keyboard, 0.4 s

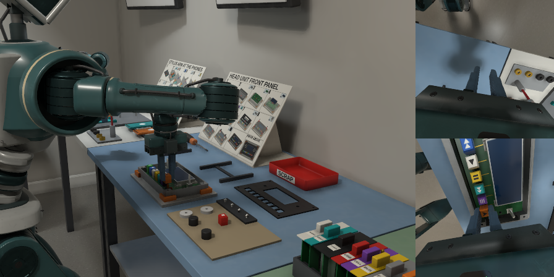R -116 447 1191, 0 100 0, 89 0 46, 17. L -384 377 1599, 0 100 -1, -47 0 88, 23. Base. Camera 507, 0 27 96, 100 0 0

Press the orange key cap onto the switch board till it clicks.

R> f10 s2 x17
